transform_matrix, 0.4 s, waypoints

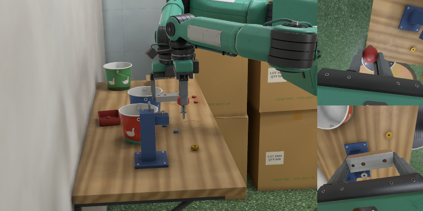R 534 -139 216, 0 0 -100, -99 12 0, 98. L 562 142 292, -1 0 -100, -18 -98 0, 34. Base. Camera 942 1497 734, -21 -93 -31, -97 23 -3
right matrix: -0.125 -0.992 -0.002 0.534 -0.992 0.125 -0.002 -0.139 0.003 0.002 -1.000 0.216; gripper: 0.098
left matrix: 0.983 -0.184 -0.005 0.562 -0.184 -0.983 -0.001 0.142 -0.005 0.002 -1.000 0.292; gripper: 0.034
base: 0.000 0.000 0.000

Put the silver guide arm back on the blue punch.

right matrix: -0.176 -0.984 -0.002 0.591 -0.984 0.176 0.000 -0.094 0.001 0.002 -1.000 0.257; gripper: 0.088
left matrix: 0.983 -0.184 -0.005 0.562 -0.184 -0.983 -0.002 0.142 -0.005 0.003 -1.000 0.292; gripper: 0.024
